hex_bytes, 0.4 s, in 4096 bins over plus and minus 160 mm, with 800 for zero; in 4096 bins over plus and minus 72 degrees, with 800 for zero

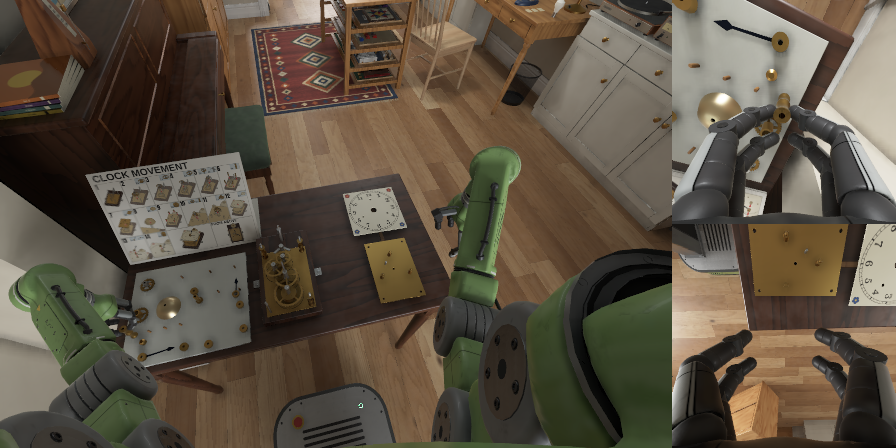R 303 648 403, 0 100 0, -22 0 98, 69, tips 18 -43 147, 18 42 147, -18 42 147, -18 -42 146. L -572 793 222, 0 100 0, -84 0 -55, 11, tips 18 11 147, 18 -16 147, -18 -13 146, -18 13 146. Base. Camera 857, 0 82 57, 100 0 0

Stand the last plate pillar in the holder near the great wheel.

800800800800800800724800800800800800800800800800800800800800800800800800800E548008218028007E280280083B8018007C5801800800800
